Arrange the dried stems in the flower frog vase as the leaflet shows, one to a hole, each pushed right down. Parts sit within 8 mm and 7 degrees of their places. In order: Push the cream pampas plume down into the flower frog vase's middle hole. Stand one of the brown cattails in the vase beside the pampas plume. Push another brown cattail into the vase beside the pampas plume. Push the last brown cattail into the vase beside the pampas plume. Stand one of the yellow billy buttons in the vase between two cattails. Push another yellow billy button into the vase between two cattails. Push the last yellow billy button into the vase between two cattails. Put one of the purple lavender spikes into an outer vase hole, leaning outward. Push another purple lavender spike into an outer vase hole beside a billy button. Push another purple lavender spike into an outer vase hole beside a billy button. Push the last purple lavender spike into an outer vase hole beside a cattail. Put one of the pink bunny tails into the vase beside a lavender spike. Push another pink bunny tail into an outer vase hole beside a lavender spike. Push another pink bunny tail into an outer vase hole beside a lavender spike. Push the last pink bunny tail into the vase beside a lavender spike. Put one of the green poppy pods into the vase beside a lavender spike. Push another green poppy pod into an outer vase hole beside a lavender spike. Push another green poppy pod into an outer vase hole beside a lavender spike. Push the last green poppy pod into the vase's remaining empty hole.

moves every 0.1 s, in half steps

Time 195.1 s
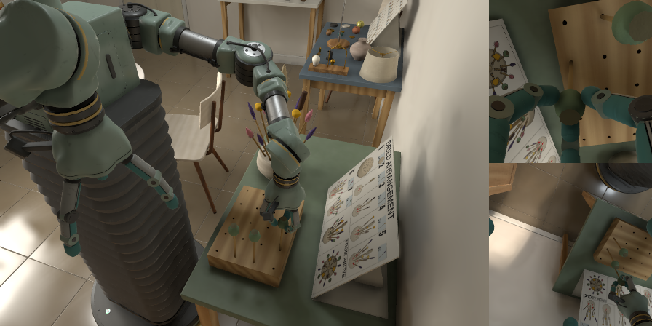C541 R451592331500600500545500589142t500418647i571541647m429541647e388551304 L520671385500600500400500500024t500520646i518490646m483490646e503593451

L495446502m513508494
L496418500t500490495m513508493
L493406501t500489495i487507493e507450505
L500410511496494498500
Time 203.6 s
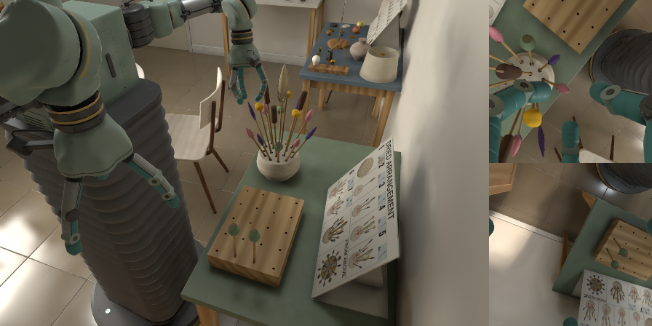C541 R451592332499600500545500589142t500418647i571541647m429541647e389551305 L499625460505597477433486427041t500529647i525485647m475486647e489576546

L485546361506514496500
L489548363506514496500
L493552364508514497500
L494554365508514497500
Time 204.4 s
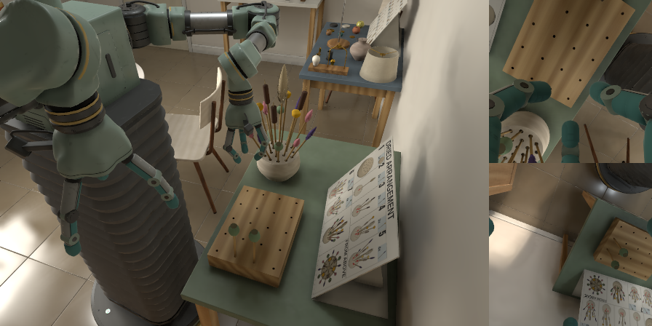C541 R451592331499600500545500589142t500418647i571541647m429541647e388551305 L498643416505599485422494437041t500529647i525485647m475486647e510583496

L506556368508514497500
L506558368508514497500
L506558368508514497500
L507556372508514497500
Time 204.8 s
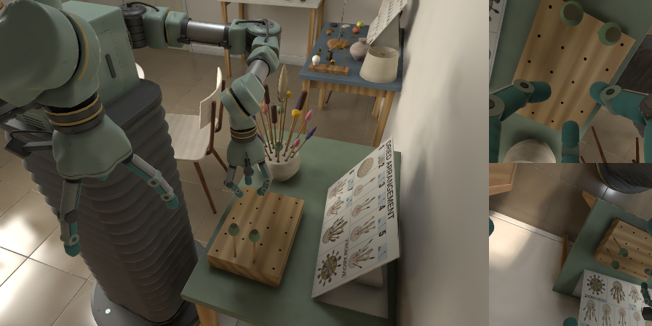C541 R451592331500600500545500589142t500418647i571541647m429541647e388551305 L500653394505599490417498444041t500529647i525485647m475486647e510587472

L509554378505512498500
L507550392503510497500
L506542415503508499500
L505528443501506498500
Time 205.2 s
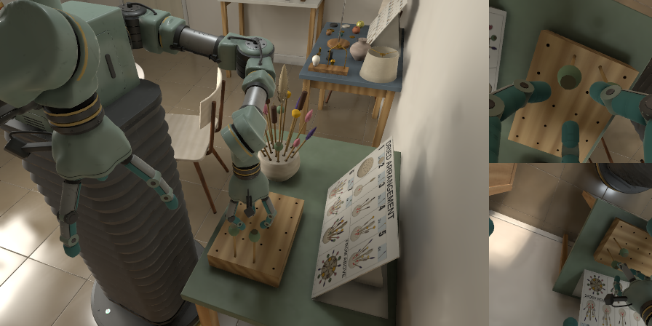C541 R451592331500600500545500589142t500418647i571541647m429541647e388551305 L501661377505600493414501448041t500529647i525485647m475486647e504591453

L501514472
hold
hold
hold
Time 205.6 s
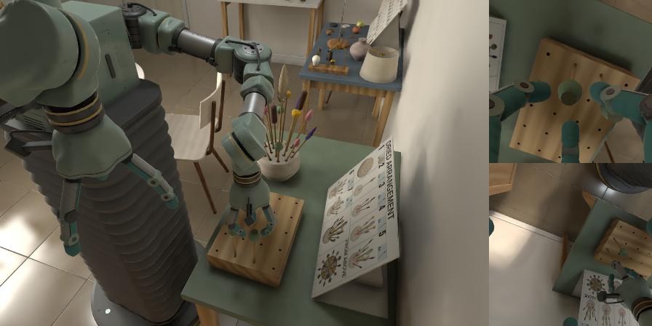C541 R451592331500600500545500589142t500418647i571541647m429541647e389551305 L501663374506600492414501449041t500529647i525485647m475486647e502592449

hold
L499514506
L502530510
L503546512501500498500
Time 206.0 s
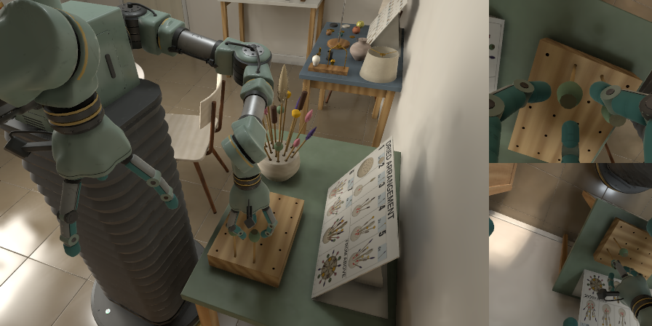C541 R451592331500600500545500589142t500418647i571541647m429541647e388551305 L501665375506600492414501449041t500529647i525485647m475486647e502593449

L502548510
L499536506
hold
hold
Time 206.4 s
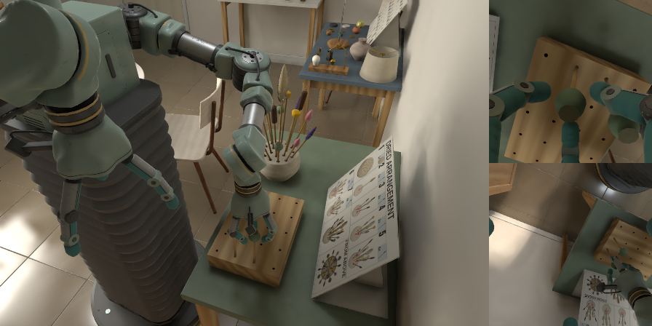C541 R451592331500600500545500589142t500418647i571541647m429541647e388551305 L502671375506600493414502449041t500529647i525485647m475486647e501597449

Lt500495500i496502500m504502500
Lm505503500
Lt500495500i496503500
Lt500495500i496503500m505503500
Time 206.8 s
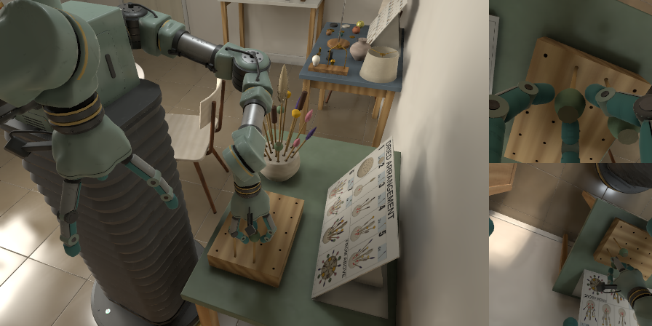C541 R451592331500600500545500589142t500418647i571541647m429541647e388551305 L501671375506600493414502449032t500523647i521488647m479488647e501597449

Lt500495500i496503500m505503500
Lt500495500i495502500m505503500
Lt500499500i495502500m501501500
Lt500495498i494503497m506504497
Lt500491496i489507494m512507494
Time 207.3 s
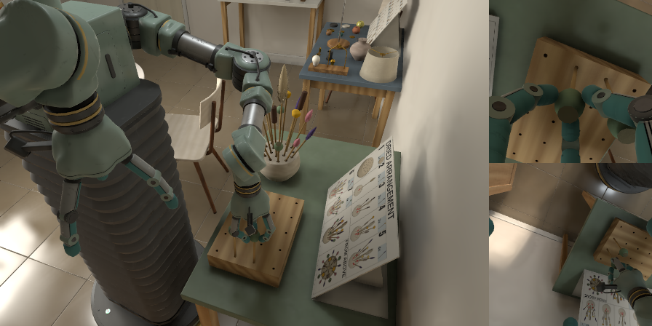C541 R451592331500600500545500589142t500418647i571541647m429541647e388551305 L501671375506600493414502449026t500521647i518489647m482490647e501597449

hold
Lt500491496i490506495
hold
hold
L497464501
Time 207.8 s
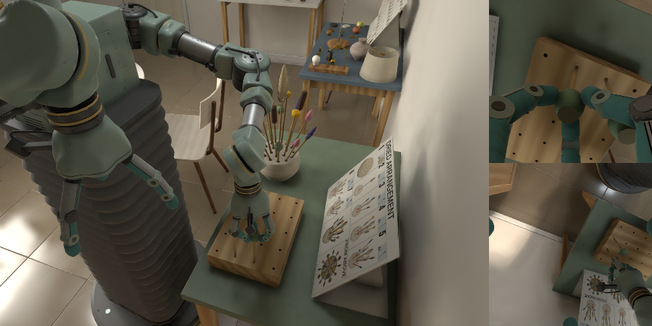C541 R451592331500600500545500589142t500418647i571541647m429541647e388551305 L501671375506600493414502449024t500520647i518490647m483490647e501597449

L497430501
L496404500
L498400504499498502500
L513418516501490503500
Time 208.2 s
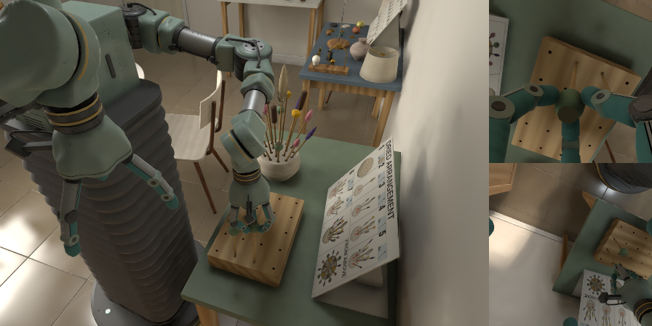C541 R451592331500600500545500589142t500418647i571541647m429541647e388551305 L501659375506600493414502449024t500520647i518490647m483490647e503589449

L534440532503478503500
L559460560505468504500e519482543
L580472582506462502500
L593480598506460502500
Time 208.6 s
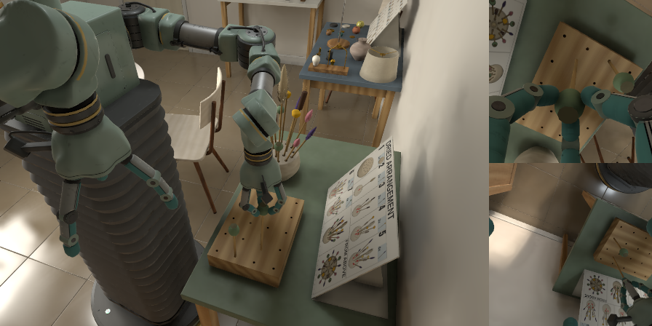C541 R451592331500600500545500589142t500418647i571541647m429541647e389551305 L509652382505600495422501437024t500520647i518490647m483490647e506584456

L598486607506460501500
L599488610507460499500
L598490611507460499500
L596492611507460499500
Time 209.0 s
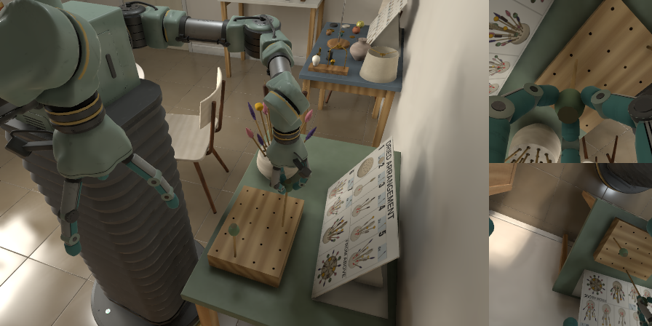C541 R451592331500600500545500589142t500418647i571541647m429541647e388551305 L525650399506600500438504421024t500520647i518490647m483490647e509582469

L596492612506460501500
L595492614508460501500
L594490616508458501500
L591490617507454503500e503500543
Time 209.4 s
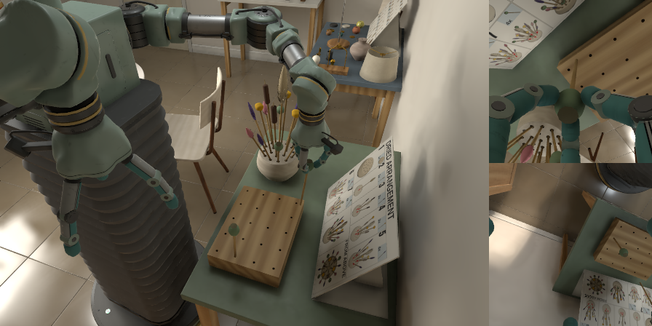C541 R451592331500600500545500589142t500418647i571541647m429541647e388551304 L541649417504600505457507410024t500520647i518490647m483490647e511580479

L585488617507452503500e501500539
L576486617507452505500e503500534
L568484616507452505500e502496527
L556482613508450508500e500496520
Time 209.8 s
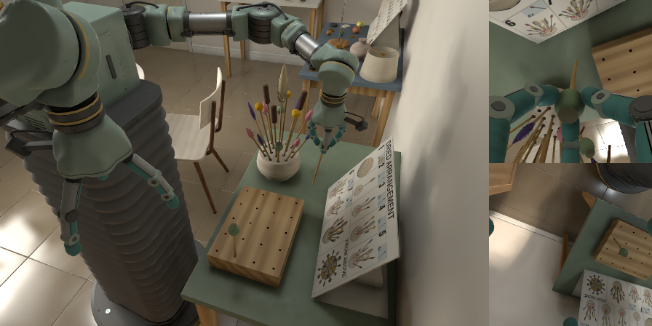C541 R451592331500600500545500589142t500418647i571541647m429541647e388551305 L554647436500600509483509402024t500520647i518490647m483490647e511580487

L546484611509450508500
L533484607509450510500
L521484603510452513500
L507486601510452513500
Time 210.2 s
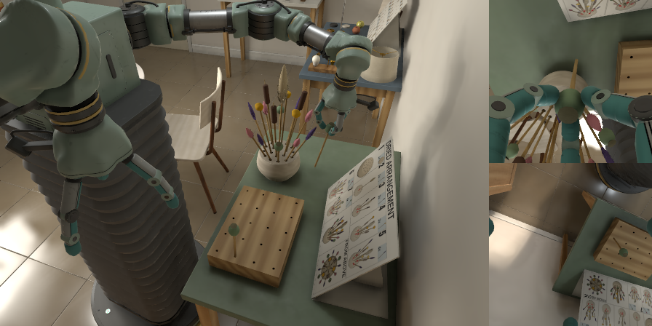C541 R451592331500600500545500589142t500418647i571541647m429541647e388551305 L560645453491599513510514401024t500520647i518490647m483490647e511578491

L495490598511454515500
L480498592511454515500
L471506583511456515500
L464520563511462511500
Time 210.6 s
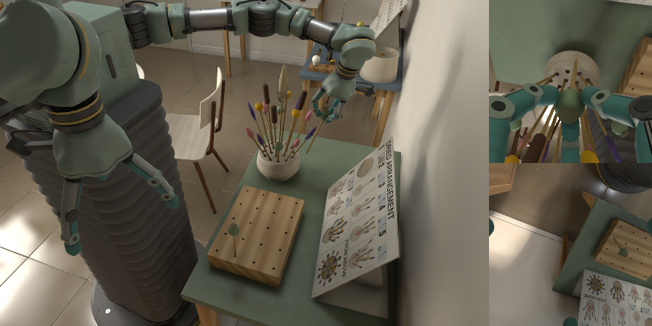C541 R451592331500600500545500589142t500418647i571541647m429541647e388551305 L559645468479597514533521408024t500520647i518490647m483490647e511578496

L465528542509472508500
L474524521507482505500
hold
hold
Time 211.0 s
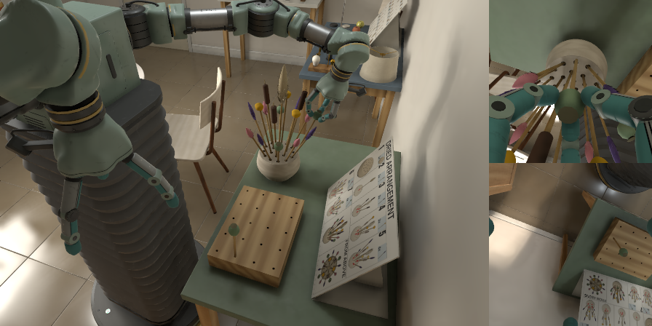C541 R451592332500600500545500589142t500418647i571541647m429541647e388551305 L555649474473595515544526414024t500520647i518490647m483490647e510580501

hold
L496498500
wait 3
L496498498
L494498498
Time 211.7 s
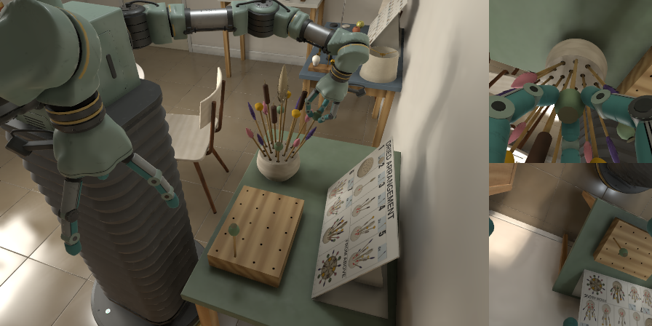C541 R451592332499600500545500589142t500418647i571541647m429541647e388551305 L555649473473595515544526414024t500520647i518490647m483490647e510581500

hold
hold
hold
L489500506
L483504510
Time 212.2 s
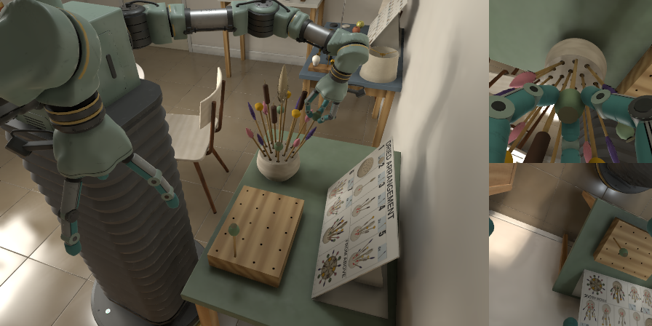C541 R451592332499600500545500589142t500418647i571541647m429541647e388551305 L554649473473595515544526414024t500520647i518490647m483490647e510581501

L483508510
L487512510
L499516508
L507518509
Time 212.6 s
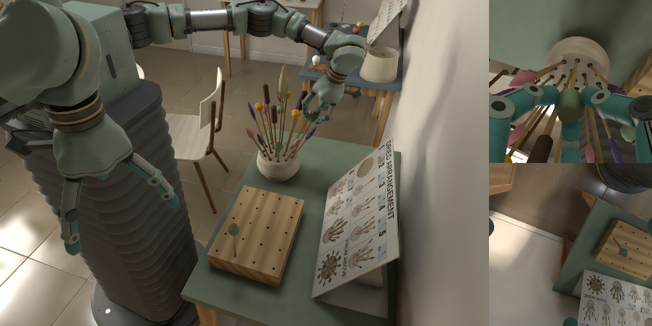C541 R451592332500600500545500589142t500418647i571541647m429541647e388551305 L552651475473595515544526414024t500520647i518490647m483490647e509582504

L507524509i491507495
L499534506
L487546505
L478552506
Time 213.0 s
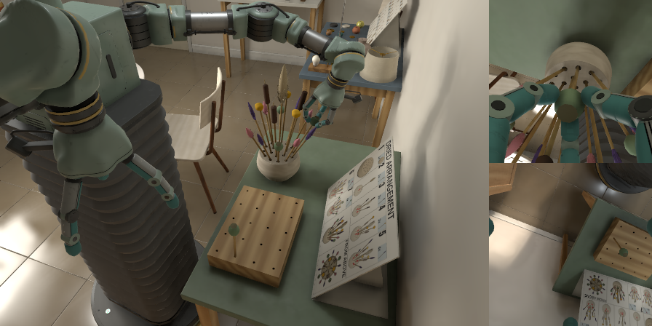C541 R451592331499600500545500589142t500418647i571541647m429541647e388551305 L553657476473595515544526414024t500520647i519491647m483490646e510585503

L480538507
L485522504i489506494m510506495
L493506501
hold
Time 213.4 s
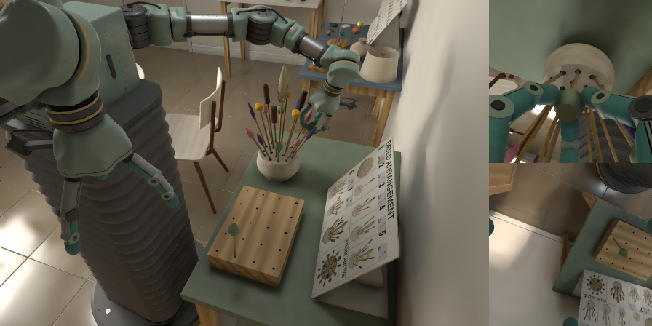C541 R451592332500600500545500589142t500418647i571541647m429541647e388551305 L551662476473595515544526414024t500520647i519490647m484490646e509588505

hold
Lt500494498i491504496m507505497
Lt500498499i497501499m502502499
Lt500501500i501500500m499500500
Lt500502500i502499500m498499500
Lt500503500i503499500m497498500
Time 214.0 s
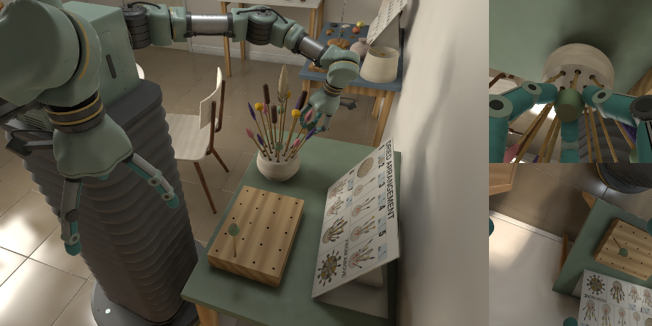C541 R451592332499600500545500589142t500418647i571541647m429541647e388551305 L551662476473595515544526414027t500521647i521490647m482489646e509588505

Lt500504500i503498500m497498500
hold
Li501499500m498499500
L499492502t500504500i502498500m496498500
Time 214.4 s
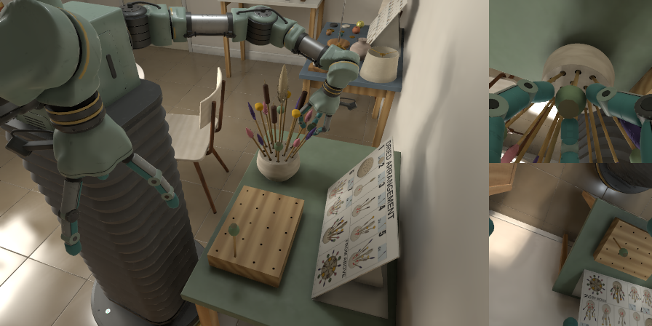C541 R451592332499600500545500589142t500418647i571541647m429541647e388551305 L551662476473595515544526414034t500525647i523488647m479487646e509588505

L509472499t500504500i502498500m496498500
L519448495500504500500
L526428479496514500500
L528420460490526498500m499500500
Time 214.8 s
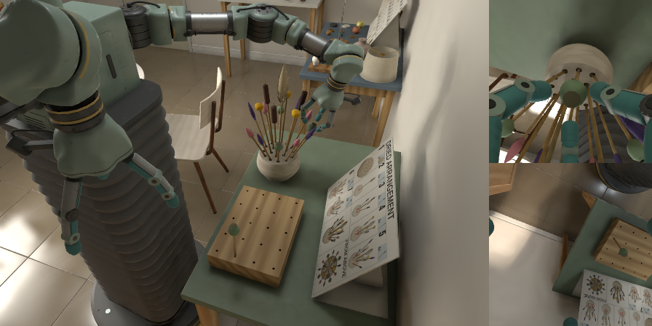C541 R451592332499600500545500589142t500418647i571541647m429541647e388551305 L554656475473595515542526413041t500529647i525486647m476485646e510585502

L519424436486536498500
L505436417484542497500
L485452407484546497500
L468466402484548497500
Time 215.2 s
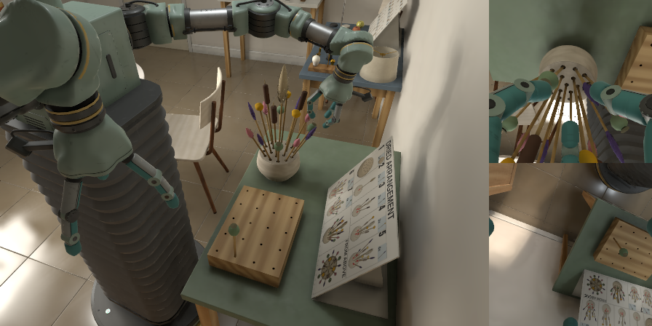C541 R451592331499600500545500589142t500418647i571541647m429541647e388551305 L556645463477597513523518404042t500529647i525486647m475485646e511578495

L454482400484548497500
L441492399486548498500
L430502398486548498500
Re508500501 L423510400486548498500e502520475
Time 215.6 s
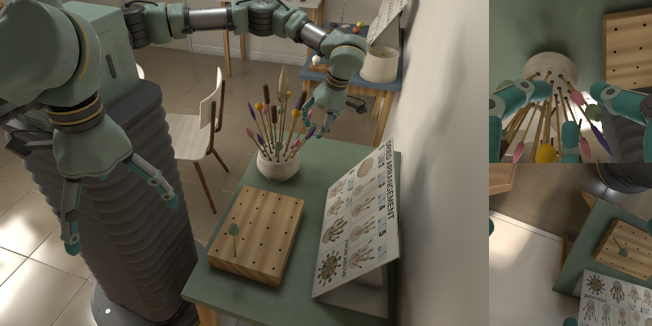C541 R451592332499600500545500589142t500418647i571541647m429541647e388551305 L549644447482598510496510401042t500529647i525486647m475485646e511577492

L416516401485548500500
L412520401487548501500
L408524400487548501500
L405526401487548501500
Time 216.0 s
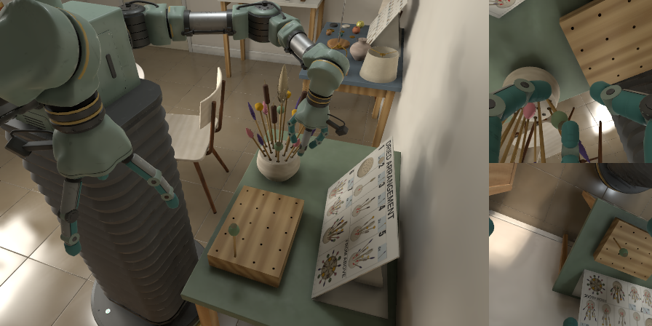C541 R451592331499600500545500589142t500418647i571541647m429541647e388551305 L535647430484598508469503405042t500529647i525486647m475485646e511580488

L403528400486550503500
L401526401488550503500
L401528401488550503500
L401528401488548502500
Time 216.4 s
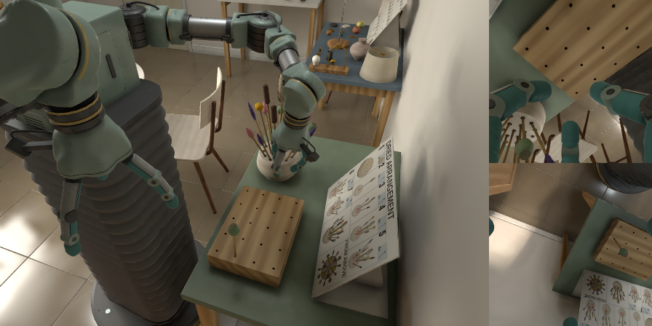C541 R451592331500600500545500589142t500418647i571541647m429541647e388551305 L520652414485599505444496417042t500529647i525486647m475485646e511584479

L402528404488548502500
L402528404488548502500
L404528405487550501500e478534414
L406528405487550501500e473534410
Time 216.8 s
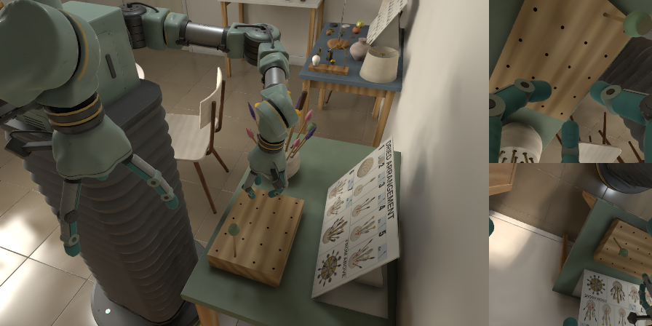C541 R451592331500600500545500589142t500418647i571541647m429541647e388551305 L505657398485599503424491435042t500529647i525486647m475485646e508588466

L410528410488548502500e469532415
L418524417488544502500e468524417
L432520434491538501500e470524433
L451516453492530499500e476518449
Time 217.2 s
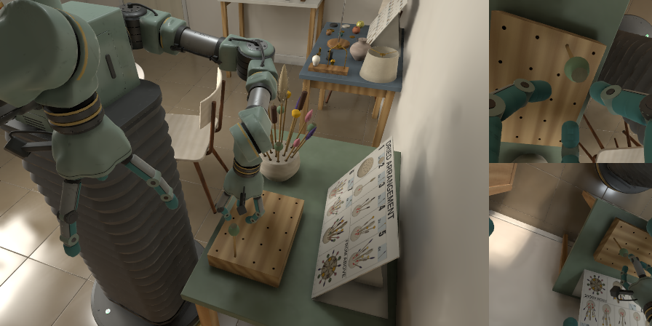C541 R451592331500600500545500589142t500418647i571541647m429541647e388551305 L491662383485599501410487457042t500529647i525486647m475485646e504593453

L470510474494518499500
hold
hold
hold
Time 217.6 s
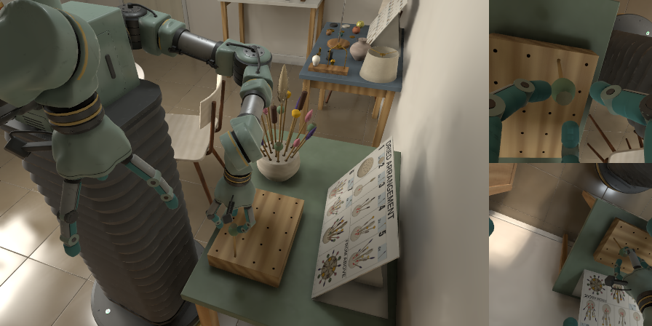C541 R451592331500600500545500589142t500418647i571541647m429541647e389551305 L488663380486599500407487465042t500529647i525486647m475485646e502594450

hold
hold
hold
hold
L500496504
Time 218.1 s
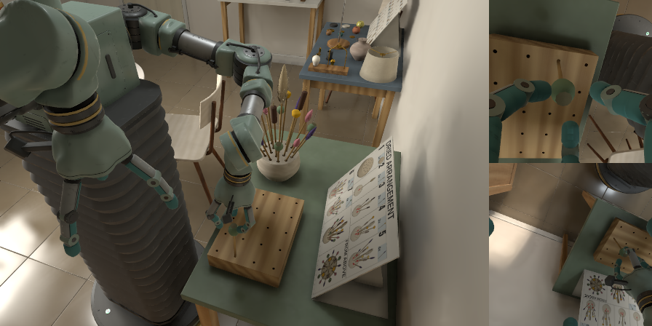C541 R451592331500600500545500589142t500418647i571541647m429541647e388551305 L488663380486599500407486465042t500529647i525486647m475485646e502594450

hold
hold
hold
hold
L500516504500502500500
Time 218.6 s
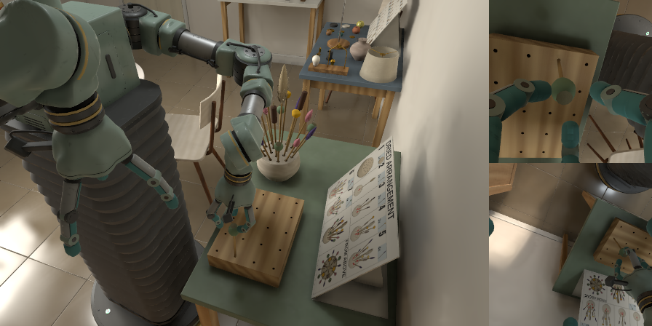C541 R451592331500600500545500589142t500418647i571541647m429541647e388551305 L488663380486599500407486465042t500529647i525486647m475485646e502594450

L502534505
L503546508
L504544506
L502530505
